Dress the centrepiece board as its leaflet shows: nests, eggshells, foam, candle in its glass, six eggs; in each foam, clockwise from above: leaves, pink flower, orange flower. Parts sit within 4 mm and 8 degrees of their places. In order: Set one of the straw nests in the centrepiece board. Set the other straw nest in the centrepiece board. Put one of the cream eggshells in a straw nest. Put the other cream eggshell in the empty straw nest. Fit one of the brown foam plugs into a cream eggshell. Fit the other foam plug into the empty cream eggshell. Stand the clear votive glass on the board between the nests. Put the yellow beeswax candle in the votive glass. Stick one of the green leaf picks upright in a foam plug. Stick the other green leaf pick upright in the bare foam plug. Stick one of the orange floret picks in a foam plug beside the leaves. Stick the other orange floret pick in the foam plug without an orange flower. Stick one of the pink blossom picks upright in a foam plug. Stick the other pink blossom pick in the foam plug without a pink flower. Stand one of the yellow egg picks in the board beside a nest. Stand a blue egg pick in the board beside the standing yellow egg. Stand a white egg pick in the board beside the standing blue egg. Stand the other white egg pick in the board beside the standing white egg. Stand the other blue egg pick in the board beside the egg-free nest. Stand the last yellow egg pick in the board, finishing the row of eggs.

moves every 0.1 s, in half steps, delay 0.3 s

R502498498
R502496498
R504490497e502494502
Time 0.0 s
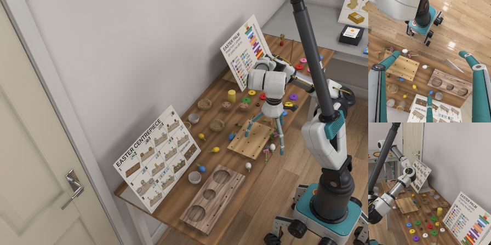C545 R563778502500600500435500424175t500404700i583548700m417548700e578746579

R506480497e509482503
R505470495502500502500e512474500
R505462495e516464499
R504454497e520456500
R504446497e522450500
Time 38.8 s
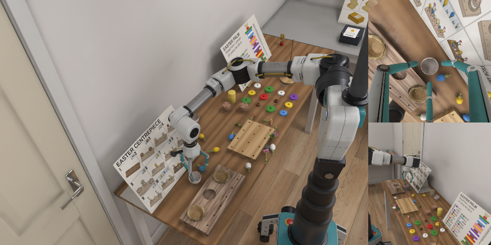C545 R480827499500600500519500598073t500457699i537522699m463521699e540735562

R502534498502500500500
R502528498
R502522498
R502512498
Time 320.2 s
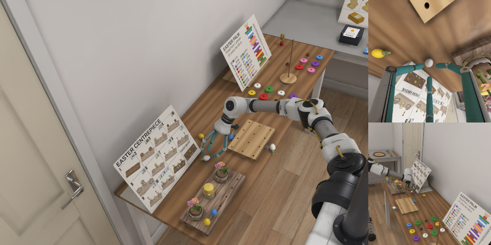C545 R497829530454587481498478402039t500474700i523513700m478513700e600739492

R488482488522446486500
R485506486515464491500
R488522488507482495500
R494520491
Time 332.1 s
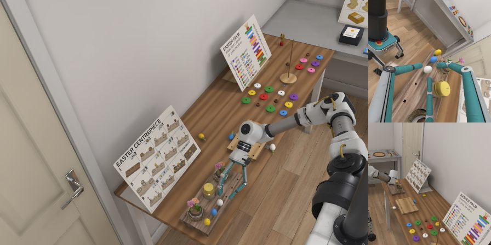C545 R511821464455562436412479543045t500471700i526514700m475514700e621733491

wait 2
R502482500t500503499i496498499m503498499
R507464507502498500500t500507498i490495497m509495497
R523446526509492505500t500502499i497499499m503499499
R541442548516484509500t500505499i494497499m506497499
R557448569525476514500t500498502i504502502m496502502
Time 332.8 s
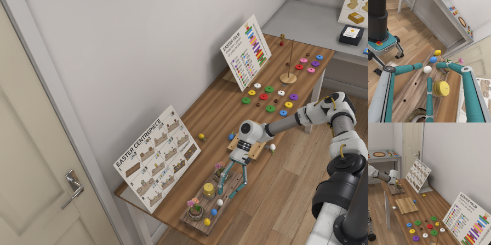C545 R512820464455561435412479542041t500473699i524513699m477513699e622732491

R567458580529468517500t500498501i503502501
R568470586534462520500t500497501
R570480585536456520500
R568486584538452522500
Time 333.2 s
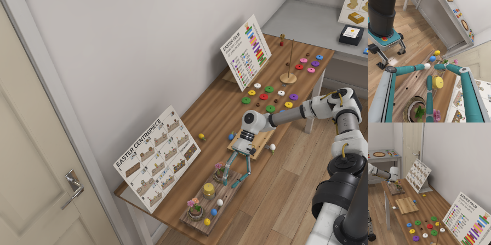C545 R519811474457566438410470530034t500476699i520511699m481511699e628727490

R565488580538450522500
R565490578538448520500
R565492578536446518500
R562494576536444518500
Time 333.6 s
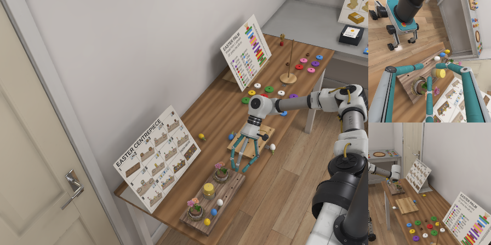C545 R532808490464574443411454497039t500474699i522513699m478513700e632724489

R560494577536444518500
R560496575533442516500
R562498576531440515500
R562500576529440513500
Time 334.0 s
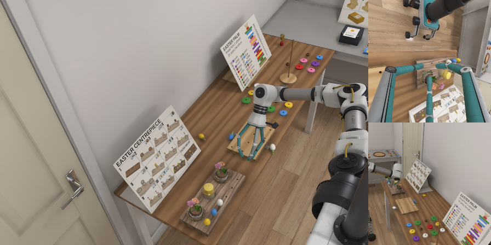C545 R545808507473583451428449454039t500474699i522513699m478513700e633722489

R563502578528440511500
R565506580526442510500e481496505
R567512580524442508500
R567526582521444506500
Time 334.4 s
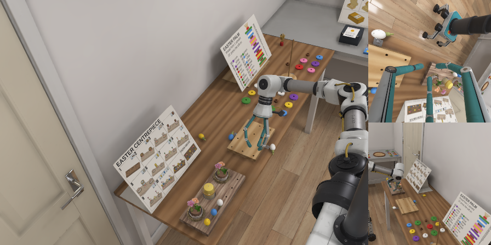C545 R557809522482589458455455423039t500474699i522513699m478513700e631722489

R564542576519448507500
R553558558515458505500
R539568536513468502500
R520564511508480501500
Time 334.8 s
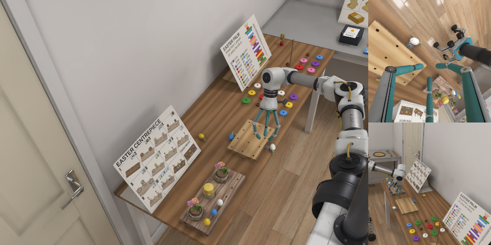C545 R568813535490593465483463409039t500474699i522513699m478513700e627722491

R508552497
R501530492502496500500
R501512492502498500500
hold
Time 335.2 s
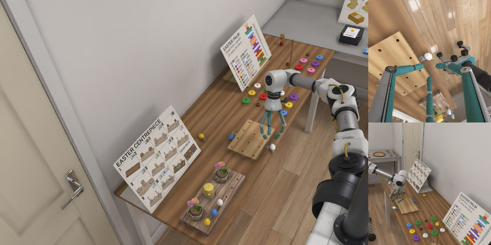C545 R574825542494595469501469405039t500474699i522513699m478513700e623727491

hold
hold
hold
hold
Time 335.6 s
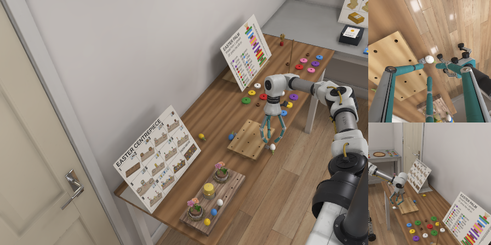C545 R574828542495595469503469405039t500474699i522513699m478513700e623727491

R514510500501496506500t500501500i499499500m501500500
R525526502502490512500
R531538501503486516500
R524540496502488514500
R513536492502492510500
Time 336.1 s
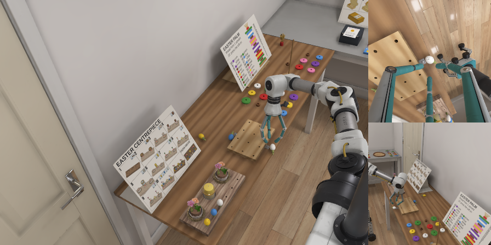C545 R577831542492595470507470405037t500475699i522512699m478513700e624728491

R504532489
R498524488
R498516490
R499506492
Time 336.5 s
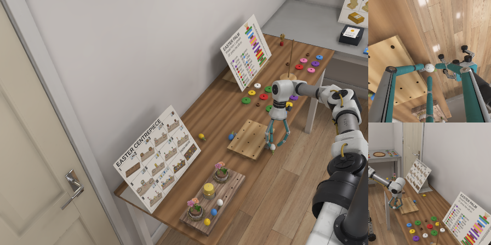C545 R579838542488595470513471405037t500475699i522512699m479513700e626730490

hold
hold
hold
Rt500503500i498499500m503498500
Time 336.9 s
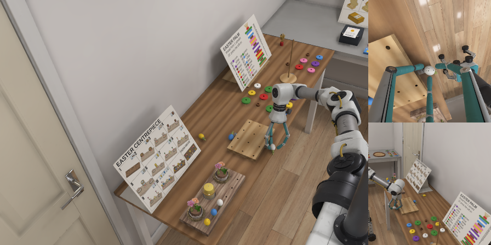C545 R578840541488595470513472405037t500475699i522512699m479513700e625731490

Rt500505500i496498500m505497500
Rt500505500i496498500
Rt500505500i496498500m505497500
Rt500505500i496498500m505497500
Rt500505500i496498500
Rt500503499i496498499m505497498
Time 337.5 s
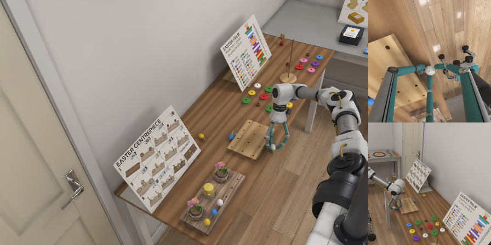C545 R578840541488595470513472405027t500481699i518510699m483510700e626731490

Rt500506497i490494496m510494495
Rt500507497i489493496m511493495
Ri489494496
hold
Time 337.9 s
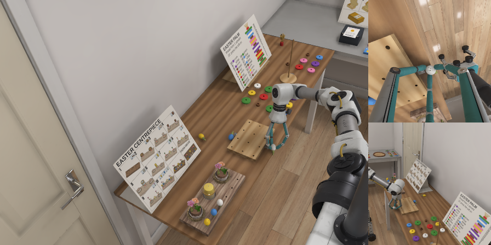C545 R579840541488595470513472405024t500482700i517510700m485509700e626731490

hold
R499482496
R499466496
R505442493
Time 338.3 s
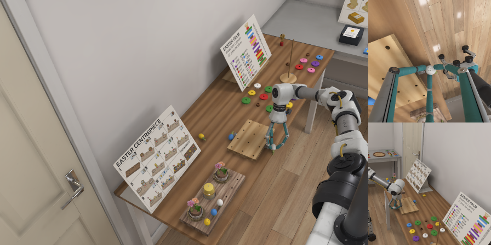C545 R579840541488595470513472405023t500483699i517509699m485509699e626731490

R514428487
R527418479
R536416473
R539422469m510495497
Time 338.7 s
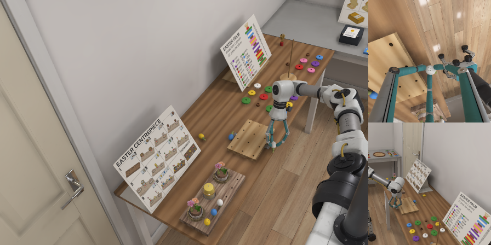C545 R580830540488595470513472405023t500483699i516509699m485508699e630727489

R540432471
R532448474
R523460482
R512476488
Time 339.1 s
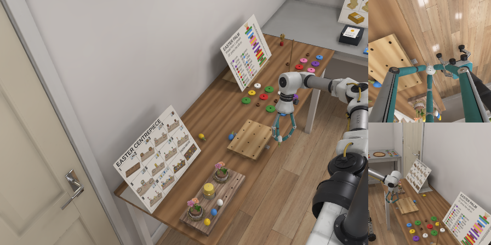C545 R587817536488595471513472405023t500483699i516509699m485509699e641719485

hold
R501496496
hold
hold
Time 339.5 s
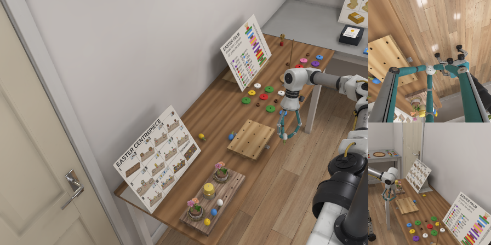C545 R589813534488595470513472405023t500483699i516509699m485509699e645716483

B501498500
B503493500
B505485500
B508476499
B511468499
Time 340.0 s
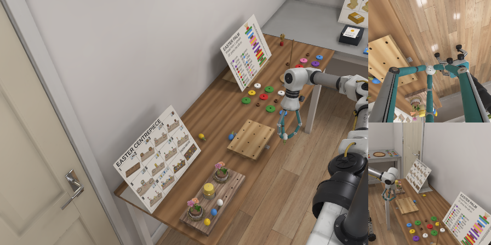C545 R589813534488595470513472405023t500483699i516509699m485509699e645716485

B514461499
B516456499
B518451499
B519448499
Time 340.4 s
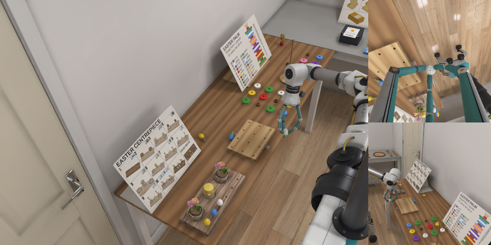C545 R593813548488595470513472405023t500483699i516509699m485509699e648717498

B520445499
B521443499
B521442499
B521442499
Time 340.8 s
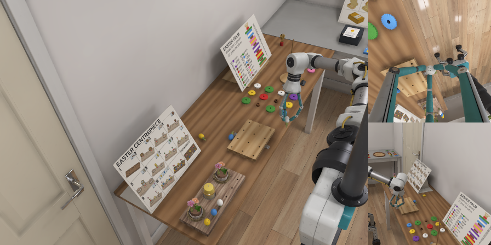C545 R599814568488595470513472405023t500483699i516509699m485509699e655717521

B520444499
B519447499
Ri489495496m510496497 B518451499
B516456499
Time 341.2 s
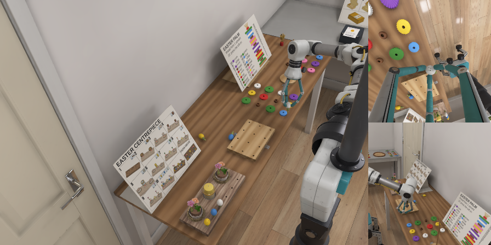C545 R607814597488595470512472405023t500483699i516509699m485509699e662716546

B514462499
B511468499
B509476499
B506484500
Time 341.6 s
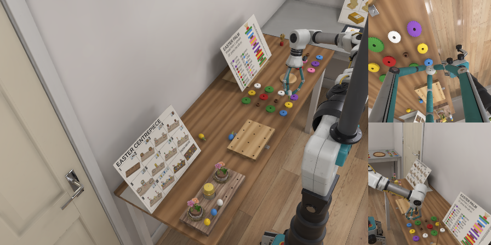C545 R612814618488595470512471405023t500483699i516510699m485509699e668716566

B503492500
hold
hold
hold
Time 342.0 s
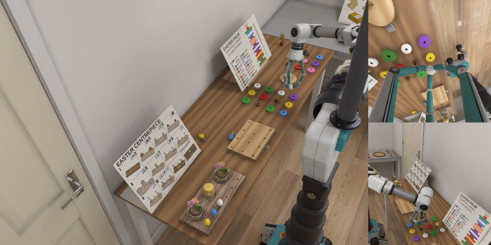C545 R615814625487595470512471405023t500483699i516510699m485509699e671716574

hold
hold
hold
hold
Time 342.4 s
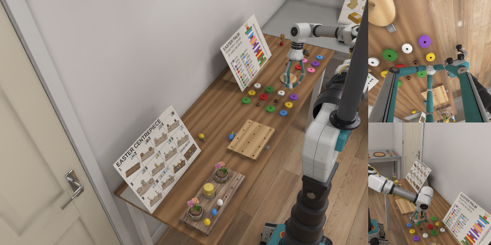C545 R614813624488595470512472405023t500483699i516510699m485509699e670716573

hold
hold
R499496494
R488496478500496502500
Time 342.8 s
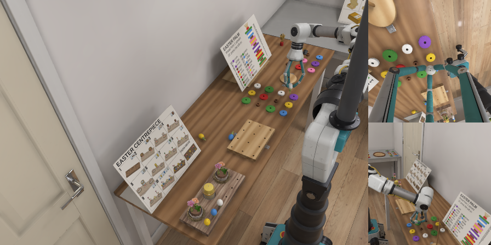C545 R615814625488595470512472405023t500483699i516510699m485509699e670716574

R474496456501492504500
R454498425502486510500
R440498401502478514500
R431498384503472518500
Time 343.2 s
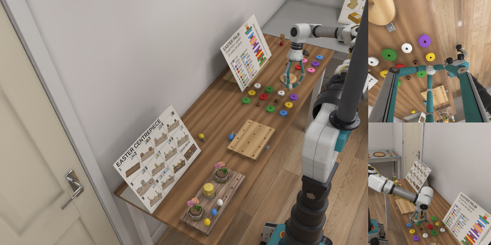C545 R612814621487595470515472405023t500483699i516510699m485509699e671716573

R426496379504466522500
R426496379504462524500
R428498381505460526500
R431498384505458528500
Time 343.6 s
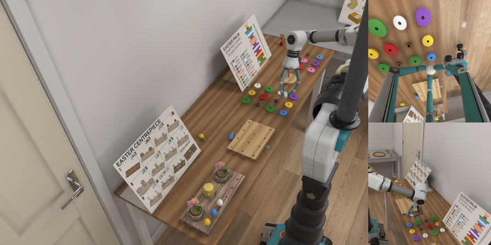C545 R599814601482594470535477409023t500483699i516510699m485509699e676712570

R431498386507456529500
R431498386509454531500
R434498388509454531500
R434500390512452532500
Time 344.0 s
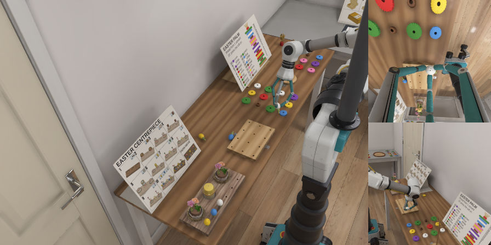C545 R587814583476592468558487419023t500483699i516510699m485509699e678711569

R434500390512452534500
R434500390514452534500
R434498392516452534500
R434498392516454534500t500506499i489494496m511496497
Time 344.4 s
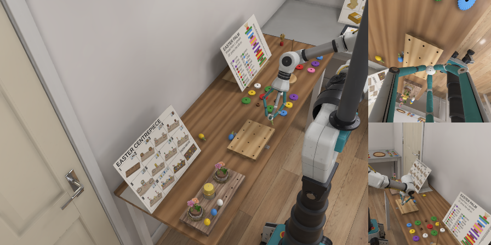C545 R573814561467588466582509443023t500483699i516510699m485509699e677712570

R434498392518454535500
R436500391518454535500
R436500389520454535500t500503499i492495497m507497498
R434500390520456535500e448536525
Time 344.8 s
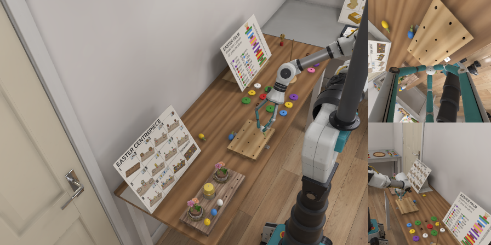C545 R561814542459584465590532470023t500483699i516509699m485509699e672716572

R432500390522456535500
R432500388522458535500i492496497
R433502386524460532500
R431502384524462532500
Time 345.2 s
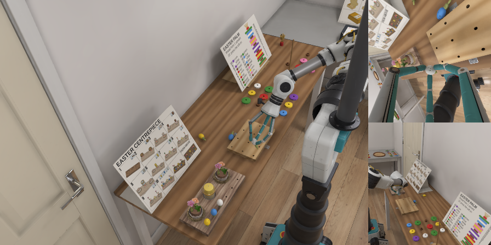C545 R550814525452580464586551497023t500482699i516509699m485509699e663723577

R431502384524464530500
R431504382523466528500
R428504381523468528500
R426506379521472527500e376582485
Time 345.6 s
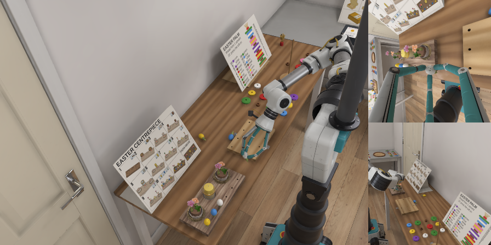C545 R535815503445574462570566528023t500482699i516509699m485509699e645733582

R426512379519476525500e375584473
R430520389518480521500
R440528403515484516500
R460538436510490510500
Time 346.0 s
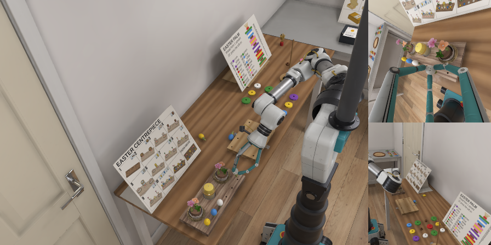C545 R522816481440570461552571548023t500482699i516509699m485509699e621749580

R482542465
R496532489
R501514496
hold
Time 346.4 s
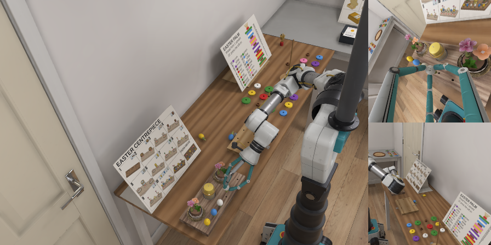C545 R515822471438569461545571555023t500482699i516509699m485509699e608761573

hold
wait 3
R502502502498500502500
R503506506496500503500
R503510506
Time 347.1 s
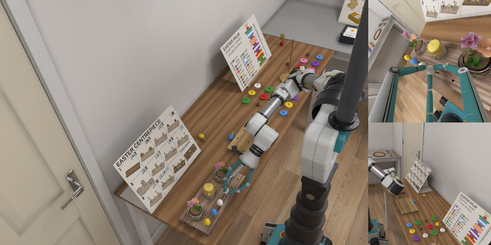C545 R515824471438568461544571555023t500482699i516509699m485509699e609762572

R502508500
R499508494
R499508492
R499510494
